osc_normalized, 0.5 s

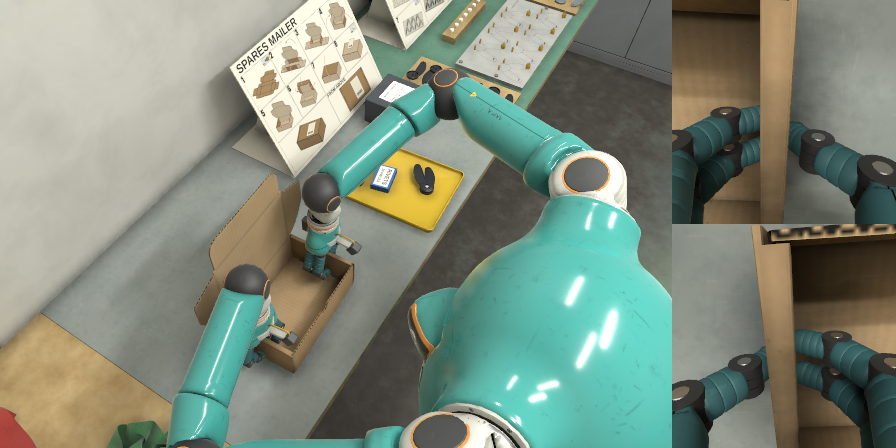R 442 -109 822, 1 -1 -100, -4 100 -1, 4, tips 0 -9 143, 12 12 143, -12 12 143. L 434 121 822, 0 0 -100, -5 100 0, 4, tips 0 6 143, 12 -15 143, -12 -14 143. Base. Camera 35 472 1881, 33 -51 -79, -84 -54 -1

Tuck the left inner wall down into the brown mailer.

[0.000, 0.007, 0.045, 0.000, 0.000, 0.000, 0.77, 0.000, -0.126, 0.047, 0.000, 0.093, 0.021, 0.000, 0.093, 0.021, -0.003, 0.001, 0.029, 0.000, 0.000, 0.000, 0.77, 0.000, 0.125, 0.042, 0.000, -0.088, 0.013, 0.000, -0.088, 0.013, 0.000, 0.000, 0.000]
